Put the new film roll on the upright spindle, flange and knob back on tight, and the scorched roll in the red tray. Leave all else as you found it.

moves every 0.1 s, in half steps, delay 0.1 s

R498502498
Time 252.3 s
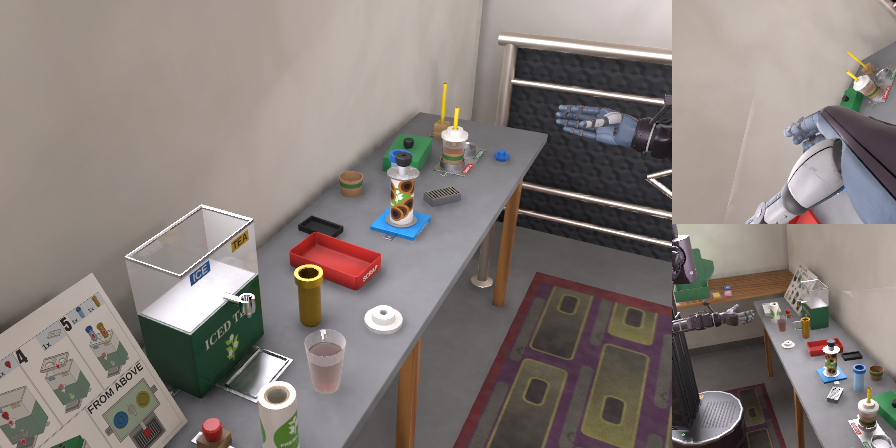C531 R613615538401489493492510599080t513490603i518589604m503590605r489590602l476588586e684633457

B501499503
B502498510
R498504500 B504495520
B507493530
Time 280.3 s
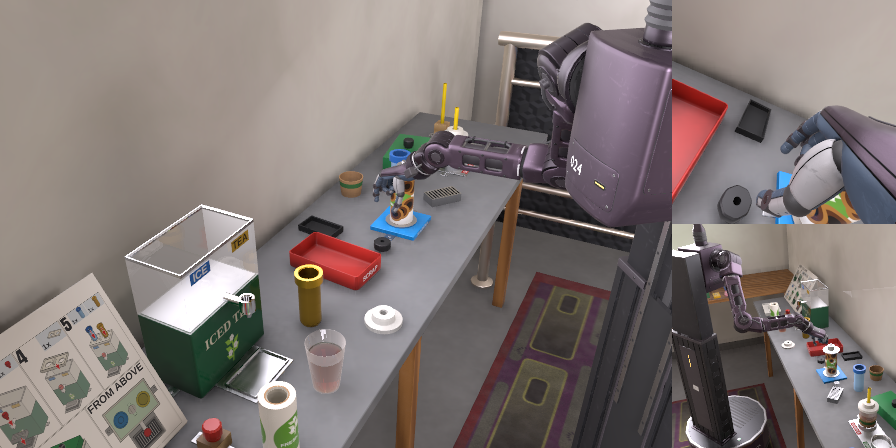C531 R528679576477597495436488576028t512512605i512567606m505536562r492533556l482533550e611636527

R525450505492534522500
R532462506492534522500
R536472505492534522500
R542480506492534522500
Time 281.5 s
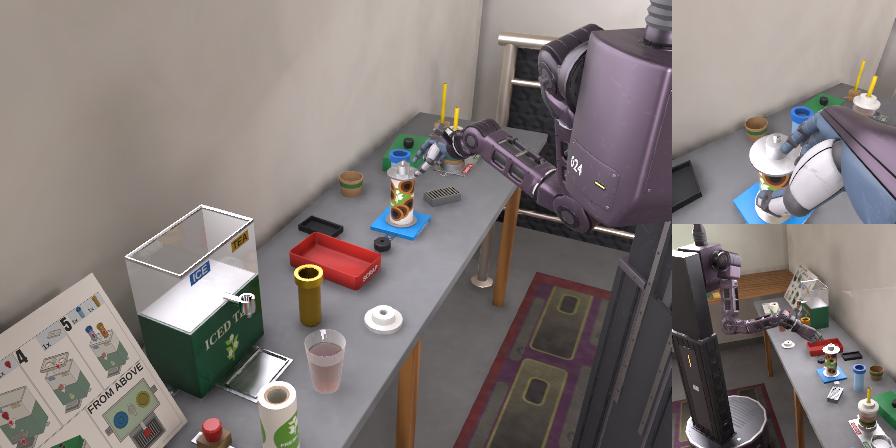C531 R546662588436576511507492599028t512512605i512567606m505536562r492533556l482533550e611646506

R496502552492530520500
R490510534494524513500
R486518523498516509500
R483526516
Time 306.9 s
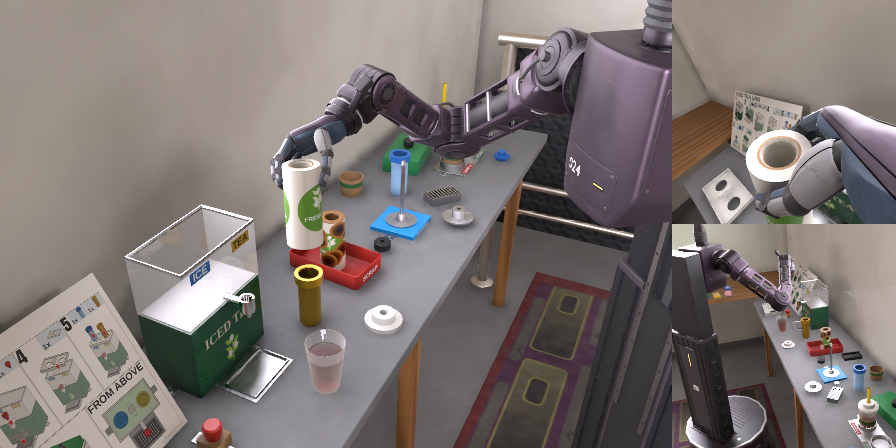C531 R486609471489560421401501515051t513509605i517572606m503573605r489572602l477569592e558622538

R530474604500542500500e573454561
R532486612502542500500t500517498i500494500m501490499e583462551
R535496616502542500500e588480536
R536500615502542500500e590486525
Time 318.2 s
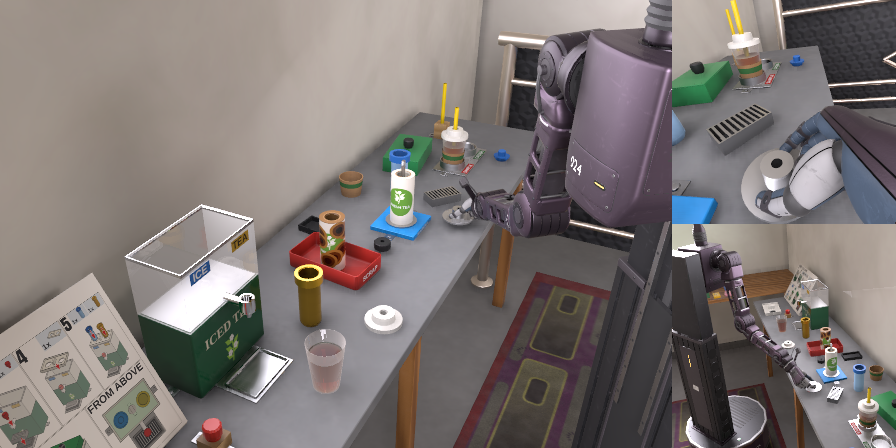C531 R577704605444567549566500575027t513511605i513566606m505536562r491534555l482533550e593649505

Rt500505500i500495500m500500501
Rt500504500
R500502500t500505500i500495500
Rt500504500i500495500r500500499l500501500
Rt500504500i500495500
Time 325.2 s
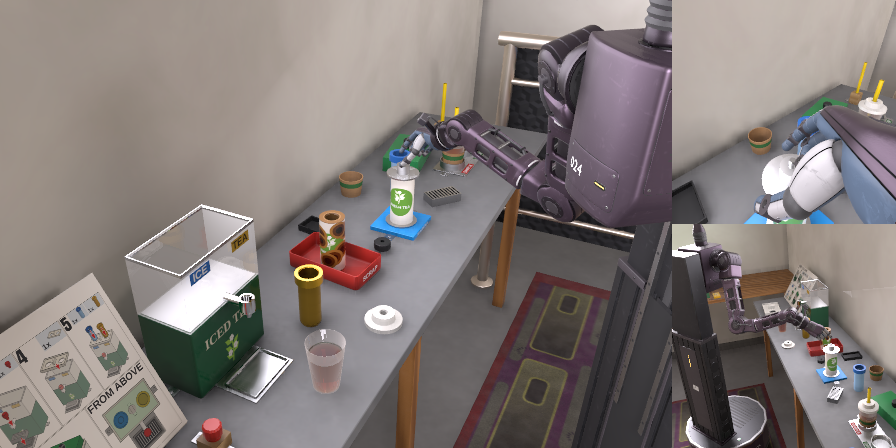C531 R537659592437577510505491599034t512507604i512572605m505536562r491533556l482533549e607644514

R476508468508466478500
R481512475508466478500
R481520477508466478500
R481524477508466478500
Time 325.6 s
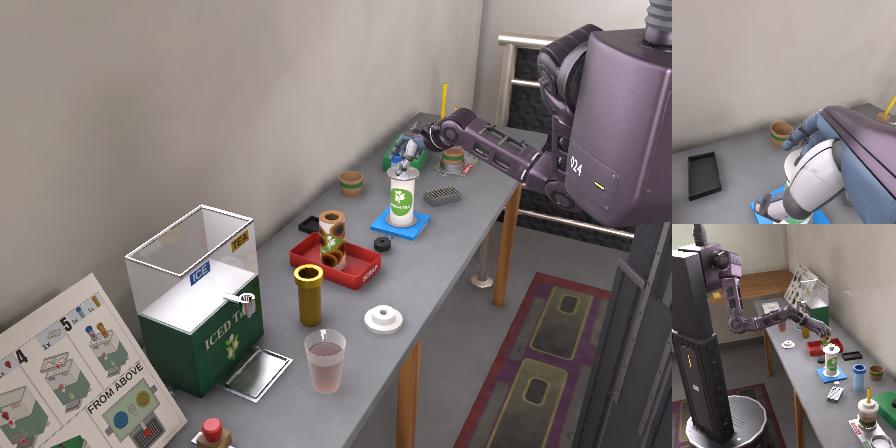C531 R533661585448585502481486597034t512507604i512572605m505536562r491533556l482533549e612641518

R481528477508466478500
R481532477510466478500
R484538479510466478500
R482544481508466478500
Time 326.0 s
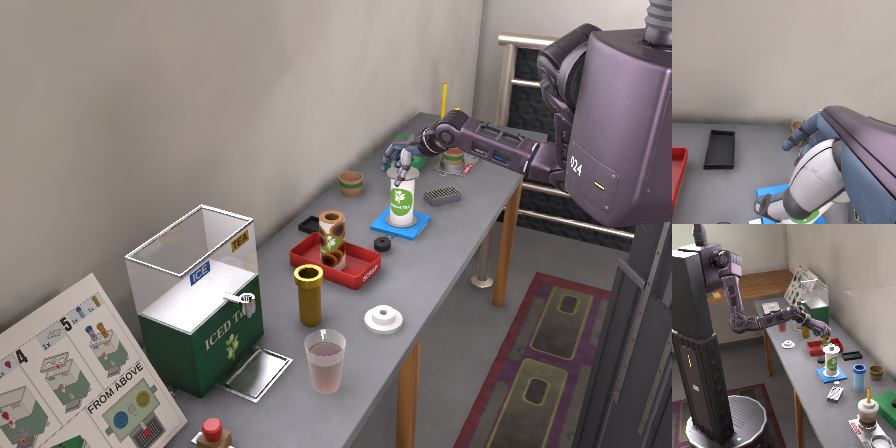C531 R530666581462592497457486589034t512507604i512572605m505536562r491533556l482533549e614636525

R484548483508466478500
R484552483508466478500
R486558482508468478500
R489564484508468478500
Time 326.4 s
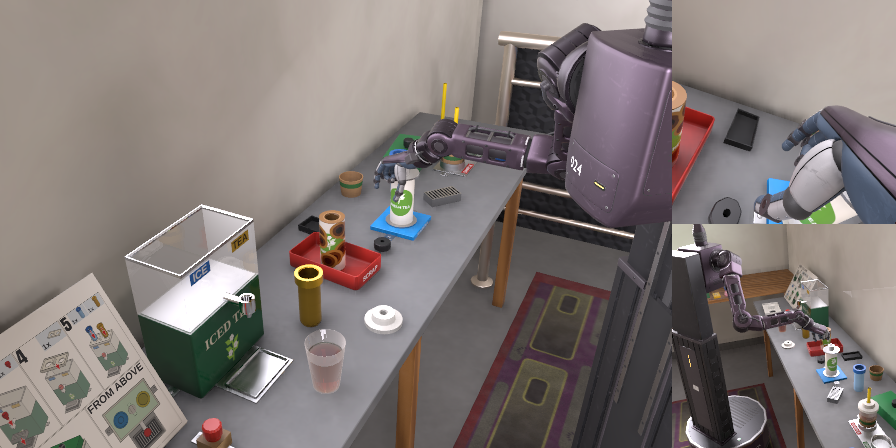C531 R527675577477597495436489576034t512507604i512572605m505536562r491533556l482533549e613632531

R489568486508466480500e476480533
R489572486508466480500e470480532
R490568490508470480500e465486527
R492558491507476484500e467492519
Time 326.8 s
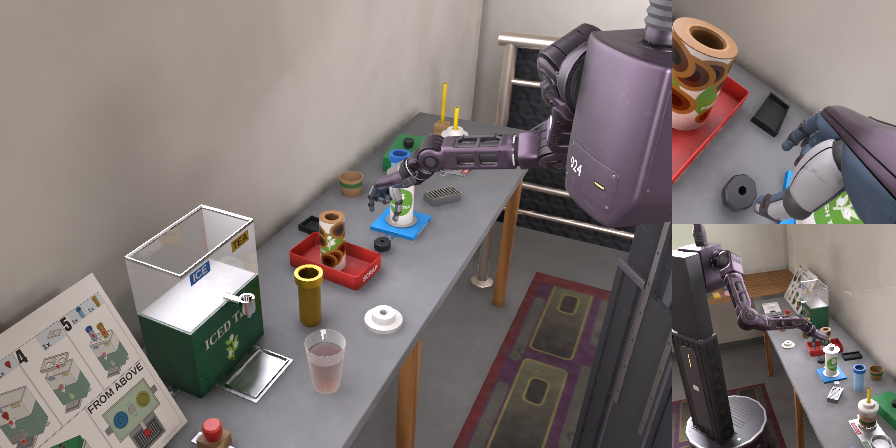C531 R526689575492600497419495559034t512507604i512572605m505536562r491533556l482533549e608629537

R495540495504484489500e478494512
Re489494508
hold
hold
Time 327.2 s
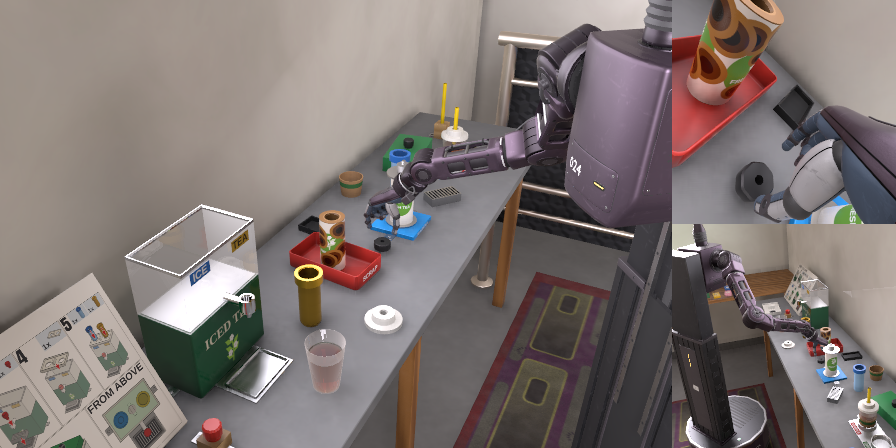C531 R525697574500600500413500549034t512507604i512572605m505536562r491533556l482533549e603629539

R500502498
R500504498t500502500
R499516496t501507500i501495500m500500499r500500499
R499530496t500501500i501500500m500501500r500501500
R500540498t500505500i500495500r500500499
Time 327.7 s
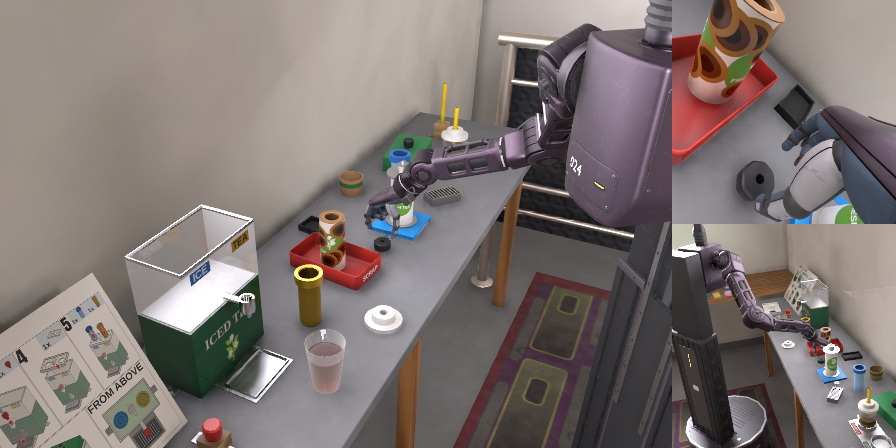C531 R525698574500600500413501549031t513509604i512571605m505536562r491533556l482533549e602629539

R500544498t500498500i500501500r500500501
R500542498
R500536498
R500522500
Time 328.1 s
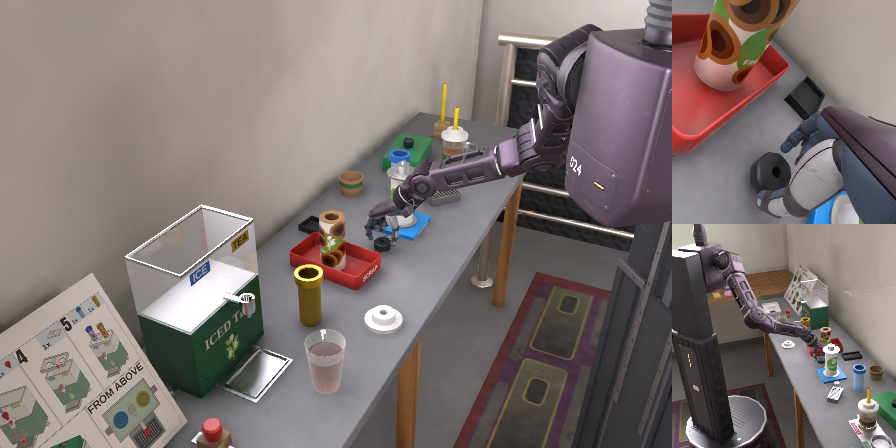C531 R525706574500600499413501549030t513510604i513569605m505537562r491534556l482533549e599631537

Rr500500499
hold
Rt500505500i500495500l501499501
hold
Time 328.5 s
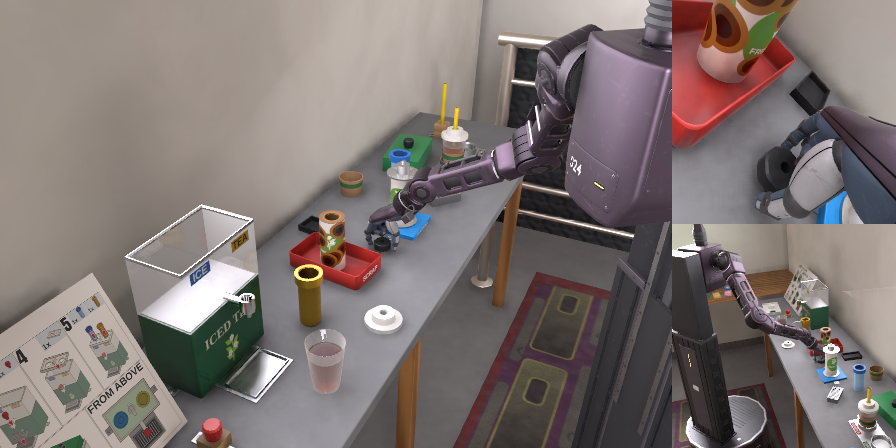C531 R525708574500600500413500549031t513509604i513570605m505537562r491534555l482533549e597632536

Rt500505500i500495500
R500502498t500504500i500495500
Rt500504500i500495500
Rt500501500i500499500
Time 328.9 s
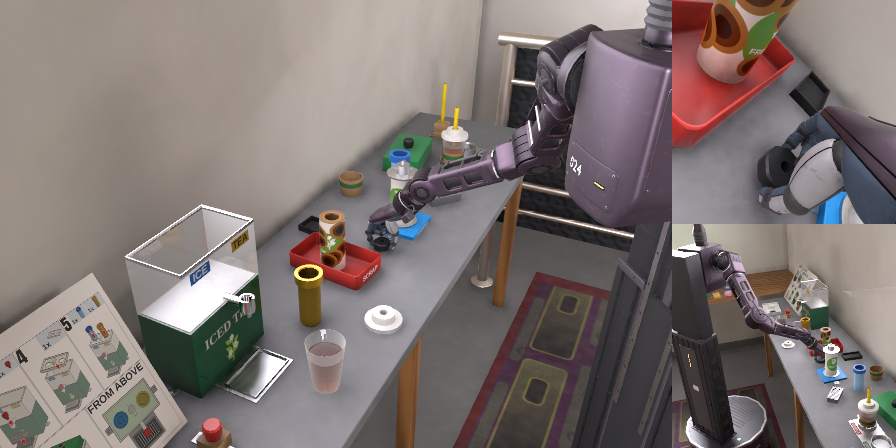C531 R525708574500600500413500549023t513514604i513564606m505537562r491534555l482532550e597632536

Rt500504499i500496499l500500499
Rt501508498i501491498m500499498r500500498l500500498
Rt501512498i501488498m500500497
Rr500500497l501500498
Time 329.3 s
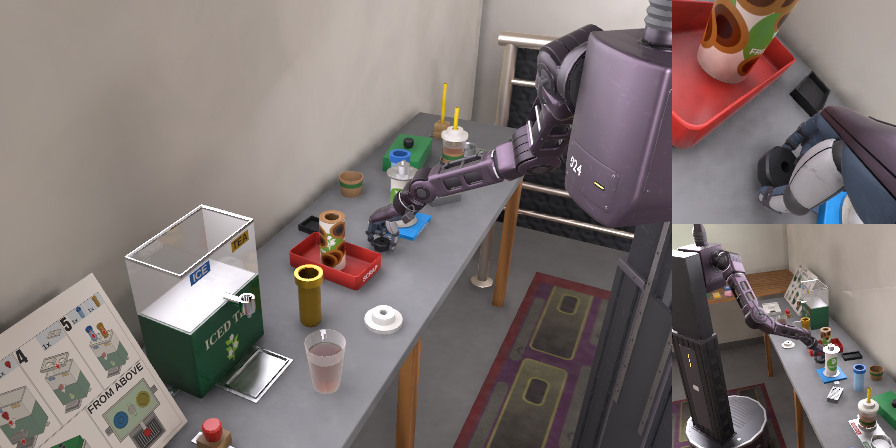C531 R525708574500600500413500549022t513515604i513562605m505537562r491533555l482532549e597632536

Rt500512498i501488498m500500497l501501498
Rr500500498
Rm500500497r500500498l500500498
hold
R500488498m500500497r500500498l500500498
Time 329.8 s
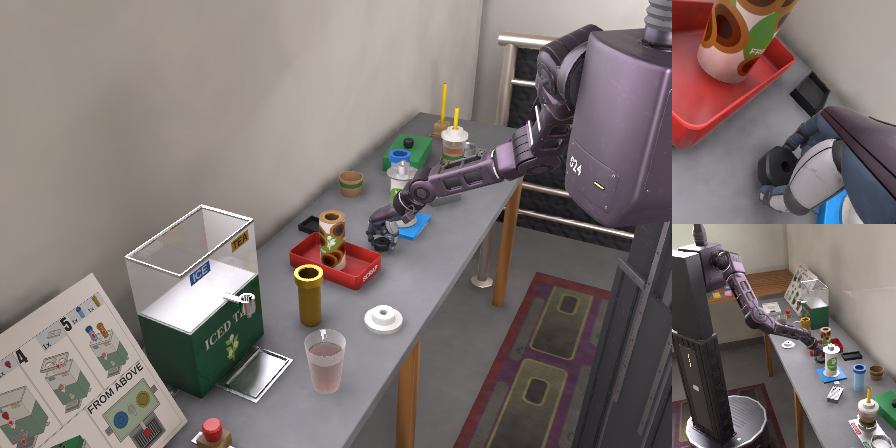C531 R525708574500600500413500549021t513516604i513562605m505537557r492533551l483533546e597632536

R500462500502498500500
R501430504502492500500m500500498r500501498l500501498
R503404507500480500500
R504388509500472500500
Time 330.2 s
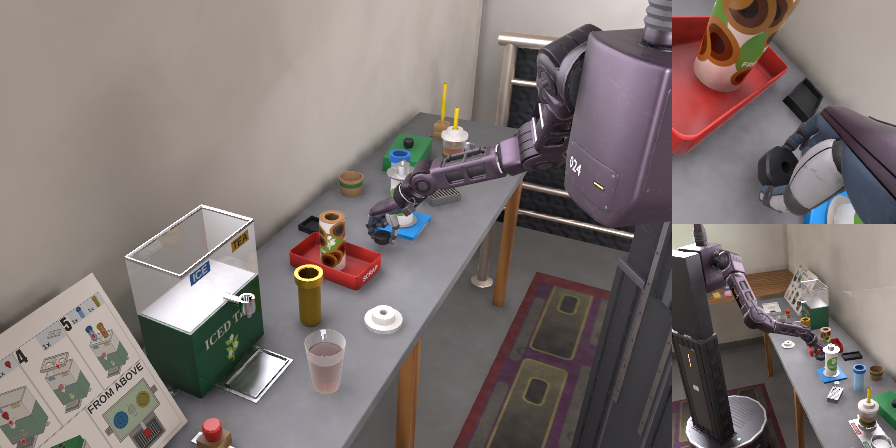C531 R526701574500600500412500547021t513516604i513562605m505537555r492534549l482533544e601629538

R507380513500468500500m500501498r500501499l500501499
R512384522500466498500e526392562
R517390537498462498500e520422539
R525404556498462500500e513462516
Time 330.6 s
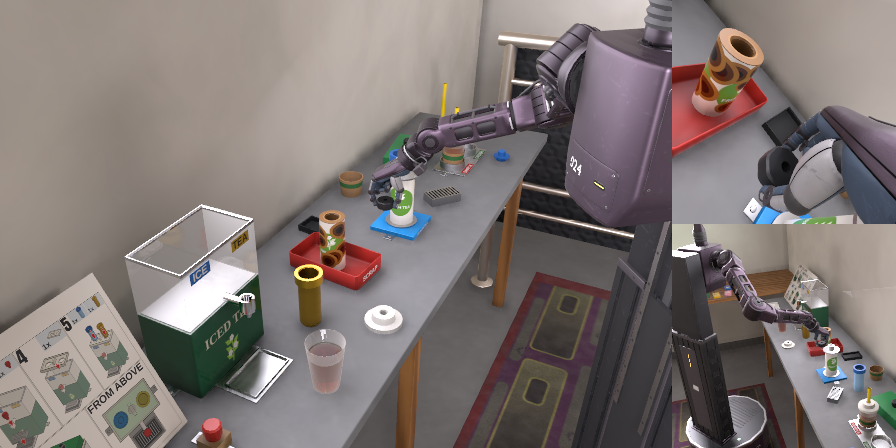C531 R527679578501600501404500529021t513516604i513562605m505538553r492535548l482535543e608611551

R535416575500462500500r500501499e502482508
R543436585500464500500
R544452591500464500500
R537476576500470500500
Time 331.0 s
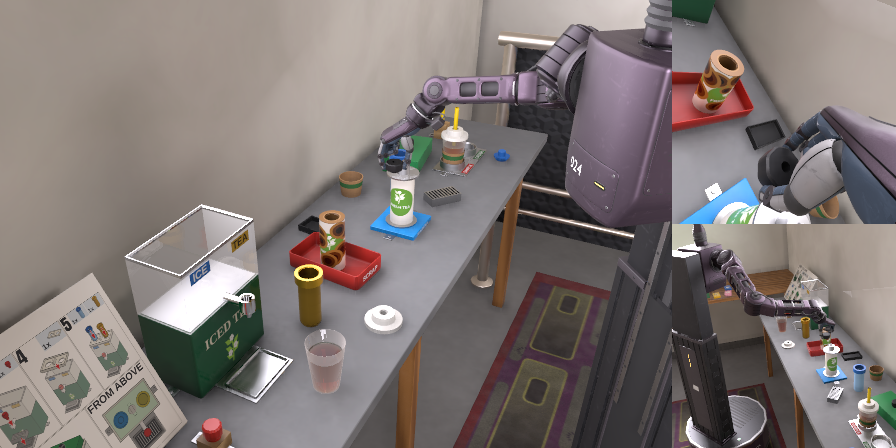C531 R534662591501600500400501504021t513516604i513562605m505538552r492536547l482535543e609606553

R524502548500480500500
R510516522502490500500
R503512507502496500500
R500504500
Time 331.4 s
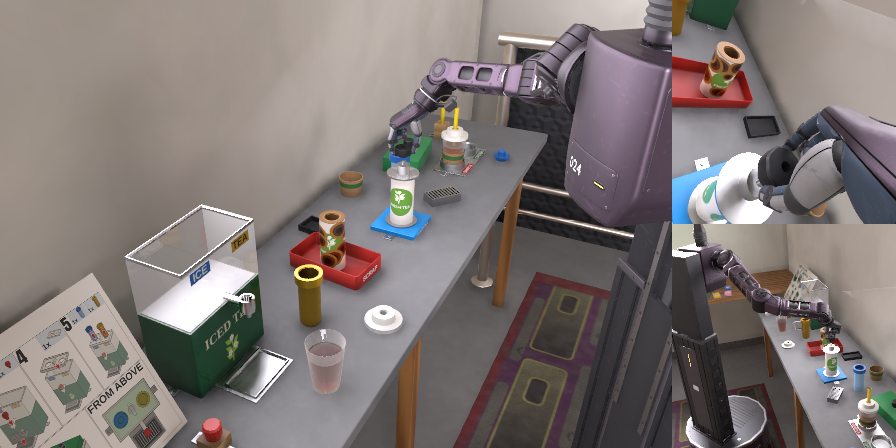C531 R539660602500600499401500489021t513516604i513562605m505538552r492536547l482535543e601605555

hold
hold
R500510498
R501516496
R501520496
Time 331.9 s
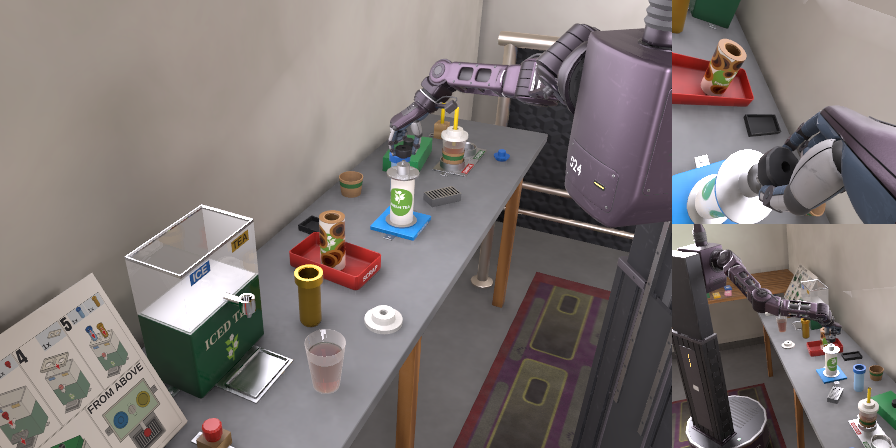C531 R539661603500600500401500488021t513516604i513562605m505538552r492536547l482535543e600605555

R500518498
R498512498
R498506498500506500500
R498504498500540498500
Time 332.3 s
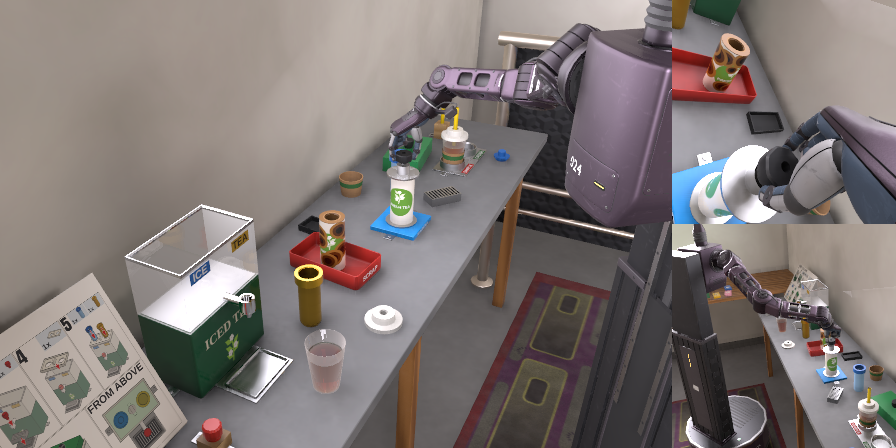C531 R540664603500600500401500488021t513516604i513562605m505538552r492536547l482535543e599606555

R498504498500578498500
R500502498502598500500e568508481
R500502498502598502500
R498504498502600502500
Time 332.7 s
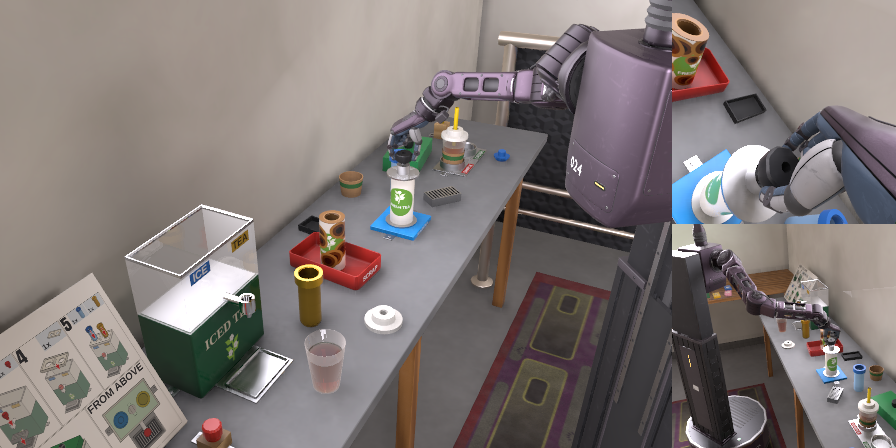C531 R540664602501600500404502529021t512516604i513562605m505538552r492536547l482535543e608606553

R498504498502602502500e502532481
R498502498500606502500
R500502498500608500500
R500502498502584500500
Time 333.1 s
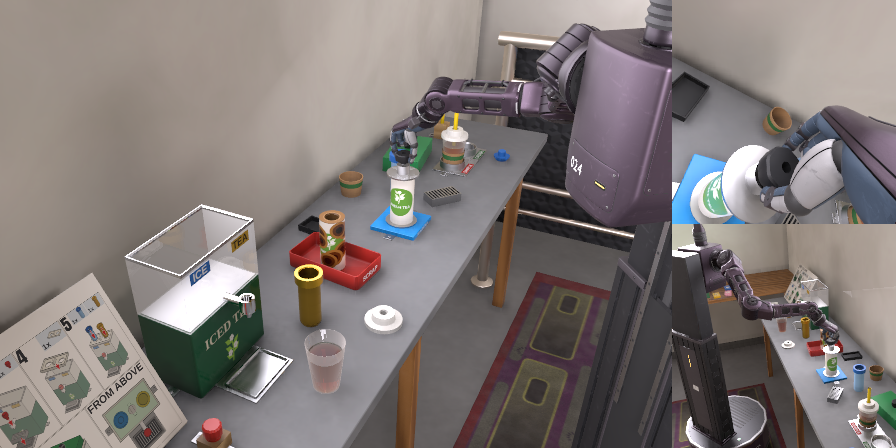C531 R539664603500600500443500582021t511516604i513562605m505538552r492536547l482535543e610613549

R500502498502546500500
Rt503512498
hold
hold
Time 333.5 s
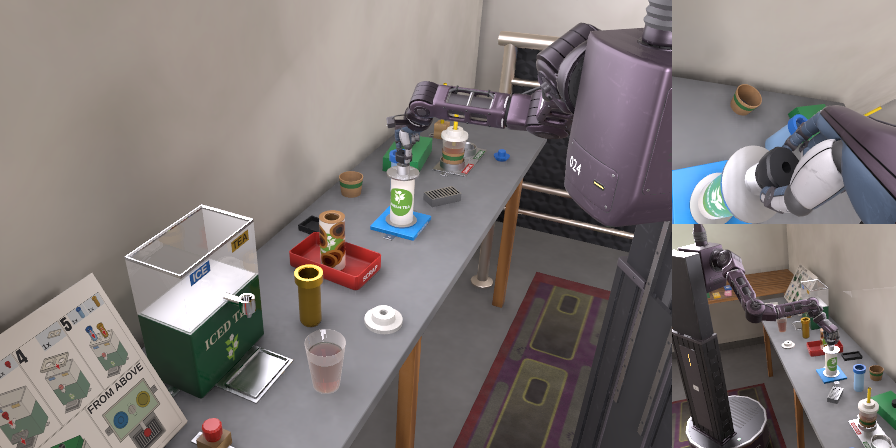C531 R539664603500600500478500597021t511516604i513562605m505538552r492536547l482535543e605618547

hold
Ri501489498
Rt501506499i500495499
Rt500499500i500501500
Rt500497500i500502500
Rt500496500i500503500
hold
Ri500502500
Rm500499504r500500503l500500502
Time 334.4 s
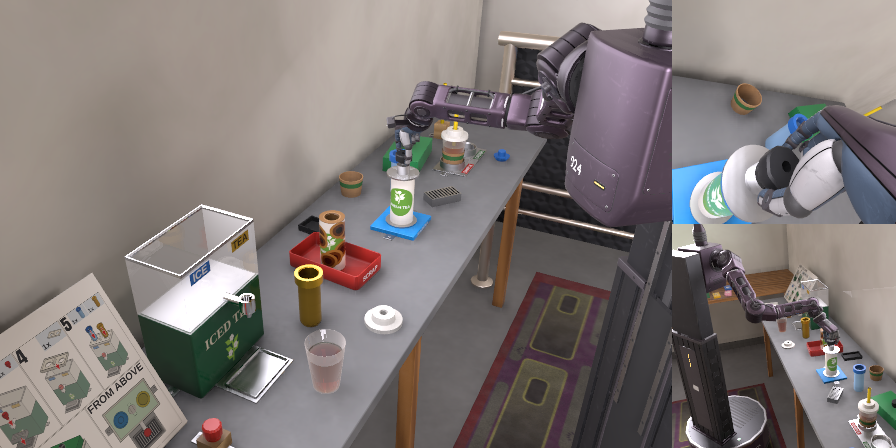C531 R540664603500600500478500597027t512512604i513566605m505538552r492536547l482535543e605618547

Ri500501500m500498506r500499503l500499503
R499496494m500499507r500498506l501498505
R501490485m500500505r500500503l500499503
R515490481m500500504r500500503l500500503
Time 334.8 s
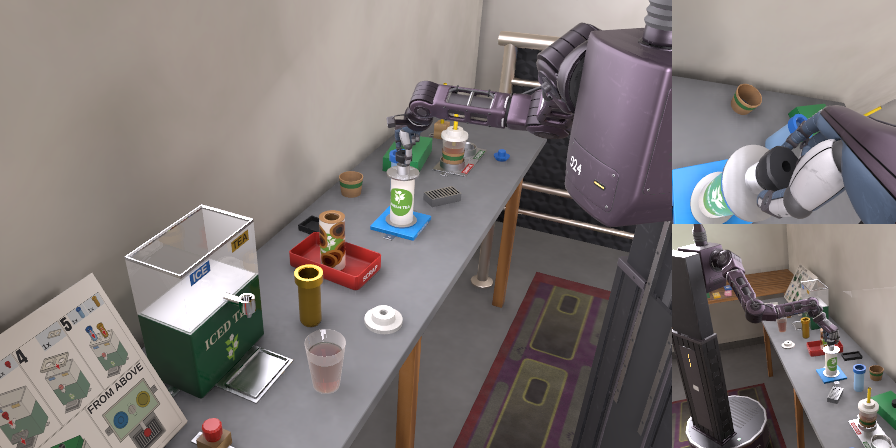C531 R540664602500600500478500597027t512512604i513567605m505536559r492534552l482533547e605618547

R535494479l500500501
R541498470r500499503l501499502
R532500453i500493500r500500501l500500501
R505500444i500490500r500500501l500500501e521498494
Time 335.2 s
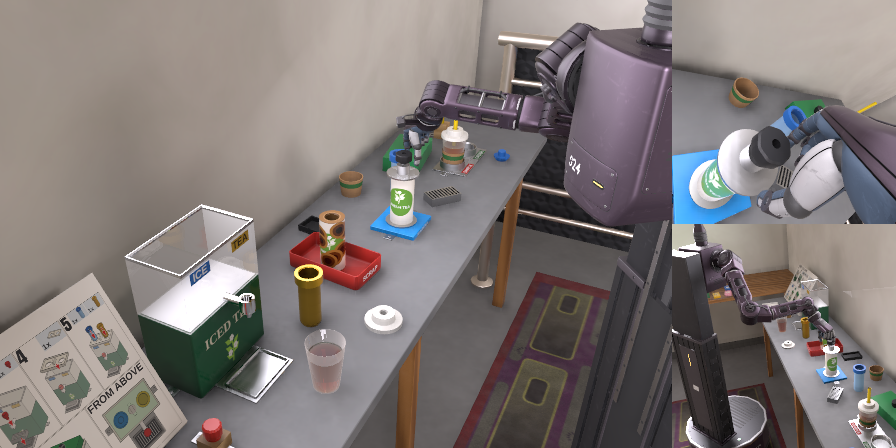C531 R546662598500600500478500597031t512511604i512574605m505536562r492534555l482533549e611619545

R476500448i502489500e500486512
R451502467i503490500e477472529
R439504491e459466539
R449506520i501500500e456466537
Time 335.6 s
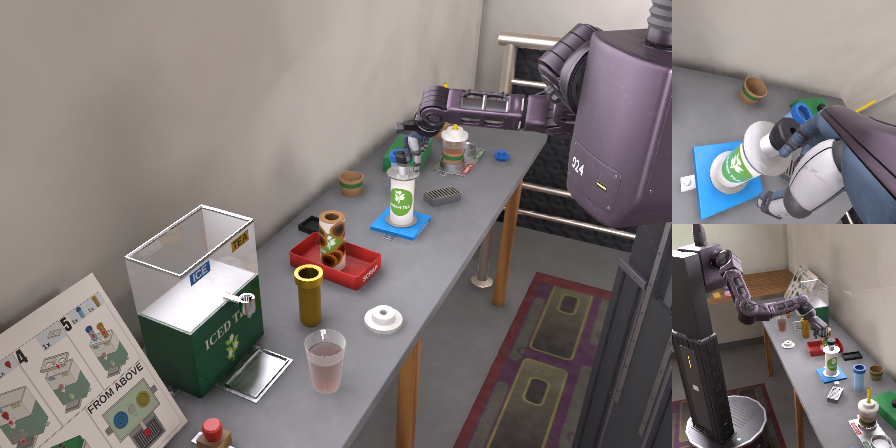C531 R542662590500600501478499598025t512511604i513562605m505536562r492534555l482533550e613617545

R469502541i500504500
R497500547i499505500
R522500543i499507500
R542502529
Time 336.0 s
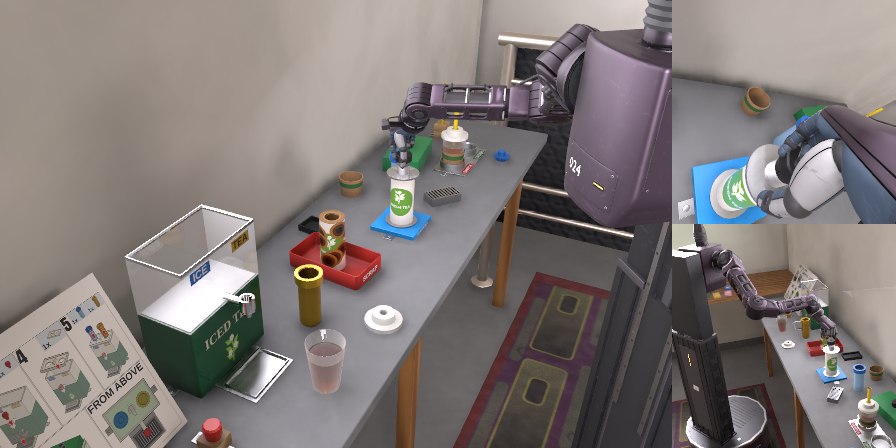C531 R536662597500600500477500597025t512511604i514562605m505536562r492534555l482533550e606613550

R558504505i498505500
R555502477500502500500i497499500
R536500454i498495500
R505500444i499492500
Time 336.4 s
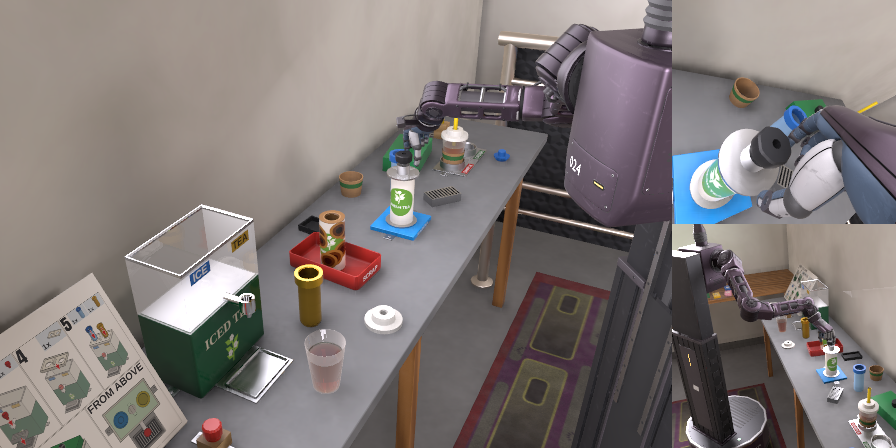C531 R545663598500600500478500598032t512511604i511575605m505536562r492534555l482533550e612613548

R478502447i501490501e496502499
R452502464i502489501
R437504490
R447506518i501499500
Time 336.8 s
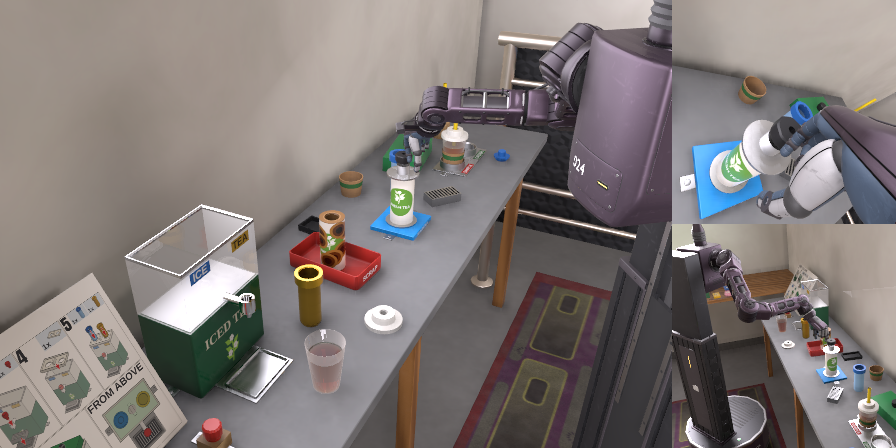C531 R542662590500600500479500598025t512511604i512563605m505536562r492534555l482533550e613614547

R467504541i501502500
R497500547i501503500
R523500544i500506500
R544502528i499507500
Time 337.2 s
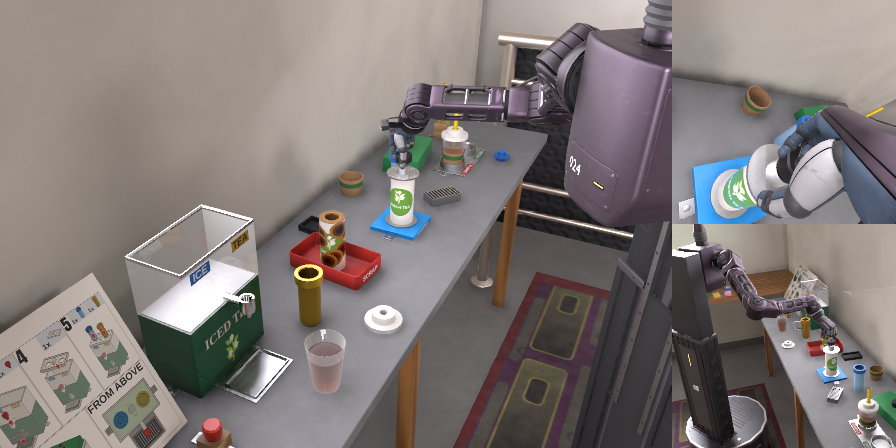C531 R536663597500600500477500597024t512511604i515561605m505536562r492534555l482533550e605614550

R558502505i498506500
R555502477e550498486
R536502454i498495500e544500485
R507502444i499492500
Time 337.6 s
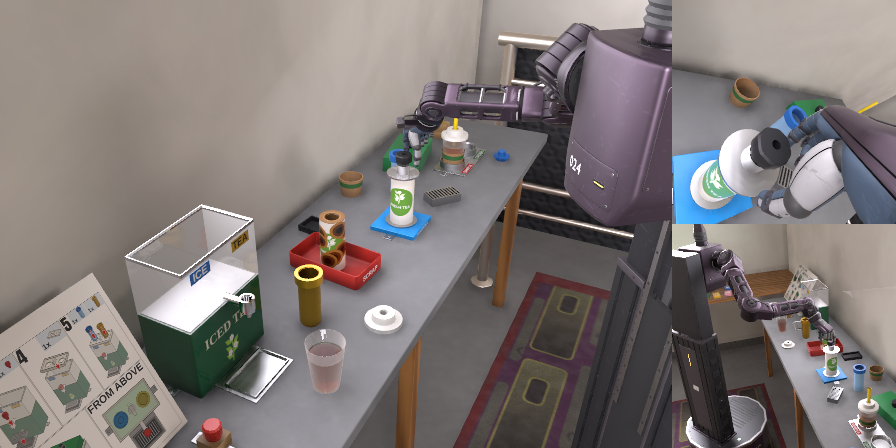C531 R545663598500600500478500598032t512512604i512576605m505536562r492534555l482533550e612613548

R477500445i500489500
R452500464i502489500
R437502490i502494500
R447506518
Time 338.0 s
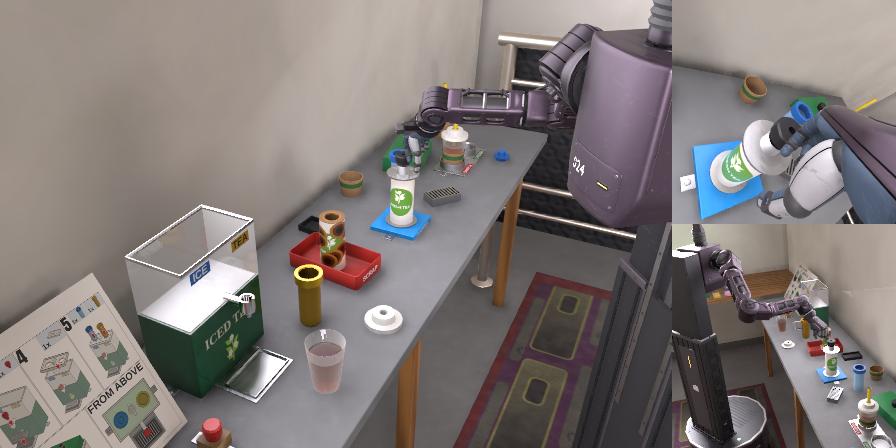C531 R542663590500600500479500598025t512511604i512562605m505536562r492534555l482533550e613615547

R467504541i501503501
R497502547i500504500
R523500544i500506500
R544502526i499507500
